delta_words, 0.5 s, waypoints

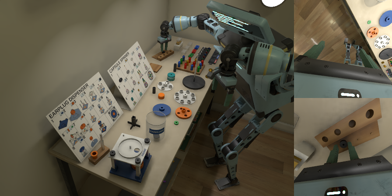R 152 1006 1898, 1 100 0, -85 1 -53, 30. L 337 692 873, 0 100 1, -24 -1 97, 110. Base. Camera 1048, 0 63 78, 100 -1 0

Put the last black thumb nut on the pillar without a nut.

R left 2 down 14 tipaway 0 B500500500
